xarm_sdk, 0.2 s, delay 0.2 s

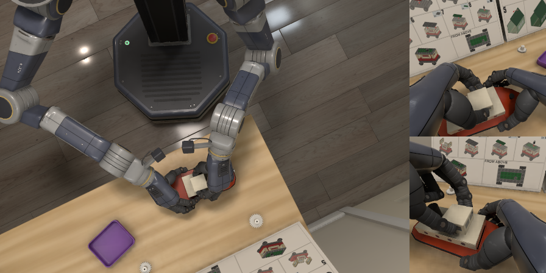R 530 72 41, -13 59 -79, 95 30 6, 75, tips 17 2 125, 22 89 126, 4 95 125, -12 92 121, -27 92 108. L 521 102 92, 14 -46 -87, -96 -29 0, 34, tips 15 -23 124, 23 -72 126, 6 -72 125, -10 -41 56, -22 -41 51. Camera 499 119 1212, -9 0 -100, 5 100 0
right.set_servo_cartesian([529.7, 71.7, 40.9, 175.4, -37.2, 110.1])
right.set_gripper_position(667)
right.move_thumb(17.2, 1.5, 124.9)
right.move_index(22.2, 88.6, 125.8)
right.move_middle(4.2, 95.1, 125.3)
right.move_ring(-12.3, 92.2, 121.2)
right.move_little(-27.5, 91.8, 107.9)
left.set_servo_cartesian([520.6, 102.3, 91.8, -179.8, -29.1, -73.2])
left.set_gripper_position(301)
left.move_thumb(15.1, -23.0, 124.2)
left.move_index(22.9, -71.9, 125.5)
left.move_middle(6.5, -72.0, 125.2)
left.move_ring(-10.2, -41.5, 56.3)
left.move_little(-21.7, -40.9, 51.2)

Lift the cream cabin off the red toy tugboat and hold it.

right.set_servo_cartesian([529.8, 71.4, 37.9, 176.8, -36.6, 108.9])
right.set_gripper_position(532)
right.move_thumb(12.1, 17.0, 124.9)
right.move_index(20.2, 87.6, 125.8)
right.move_middle(4.1, 86.5, 125.2)
right.move_ring(-11.9, 86.7, 121.3)
right.move_little(-27.5, 91.9, 107.9)
left.set_servo_cartesian([520.1, 106.4, 102.6, -179.9, -29.1, -73.2])
left.set_gripper_position(172)
left.move_thumb(18.1, -54.0, 113.2)
left.move_index(21.4, -54.6, 121.1)
left.move_middle(6.0, -54.7, 119.1)
left.move_ring(-10.1, -43.3, 55.4)
left.move_little(-21.4, -41.3, 50.7)
